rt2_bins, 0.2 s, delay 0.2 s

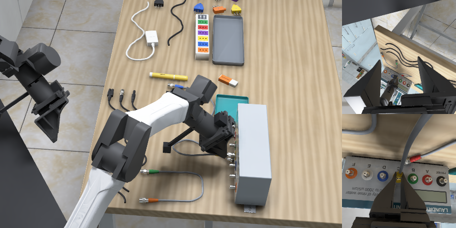R 611 -134 51, 61 -41 -67, 55 83 -1, 10. L 230 112 96, 31 -61 -73, 31 79 -53, 75. Camera -42 -908 1210, 37 60 -71, 86 -51 2

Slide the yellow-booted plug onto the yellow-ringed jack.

0 128 128 128 128 128 128 166 128 128 128 128 128 128 0
